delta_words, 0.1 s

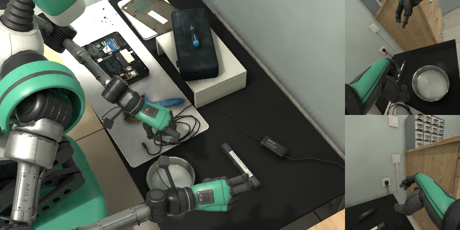R 89 1154 665, 55 58 60, 83 -47 -30, 50, tips 15 15 124, 24 79 125, 6 79 125, -10 41 66, -22 39 59. L -95 1259 863, 23 97 -10, -90 26 36, 21, tips 16 -22 106, 17 -72 108, 6 -44 74, -10 -41 66, -22 -39 59. Camera 1412, -5 79 61, 100 6 0

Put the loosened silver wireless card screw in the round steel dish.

done
